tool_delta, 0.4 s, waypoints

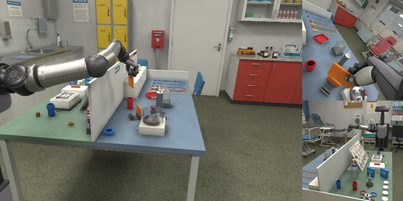R -102 288 1191, -7 98 19, 95 0 32, 0, tips 13 31 105, 21 44 106, 6 45 105, -8 32 49. Base. Camera 560, 1 34 94, 100 -3 0

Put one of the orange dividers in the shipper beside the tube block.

R575450408500500500499t501514495i498494498m499494497r500500500
